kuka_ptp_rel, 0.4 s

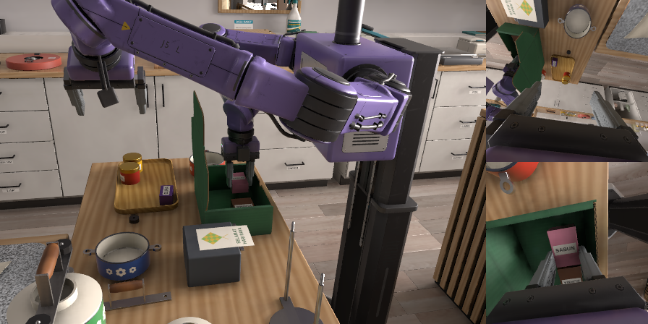R joints 98 23 68 127 -72 -84 35, 301 -19 68, 0 0 -100, -100 -4 0, 45. L joints 107 49 94 67 -13 -117 -24, 580 250 372, 0 -59 -81, 100 1 0, 94. Torso joints 748. Base. Camera 477 998 603, -16 -89 -42, -99 16 3

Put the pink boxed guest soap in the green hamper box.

R: PTP_REL {A1 -3.06, A2 -0.76, A3 -1.89, A4 -1.83, A5 -4.22, A6 1.43, A7 -0.29}
R: GRIP(41.7)
L: PTP_REL {A1 -0.17, A2 0.13, A3 0.01, A4 0.23, A5 -0.20, A6 0.26, A7 -0.16}
SET_torso({t1 1.6})
